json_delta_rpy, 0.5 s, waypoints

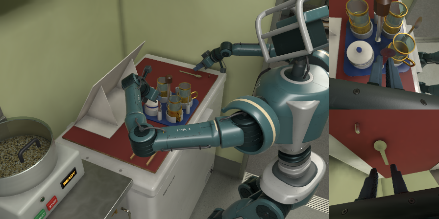R 654 -262 68, 68 20 -71, -29 96 -1, 26. L 527 152 154, 7 -69 -72, -100 -9 -2, 9. Base. Camera -311 915 1007, 56 -54 -63, -70 -72 -1

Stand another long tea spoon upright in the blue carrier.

{"right": {"position": {"x": 0.0, "y": 0.2, "z": 0.1}}, "left": {"position": {"x": 0.0, "y": 0.2, "z": -40.5}, "grip": 0.00}}
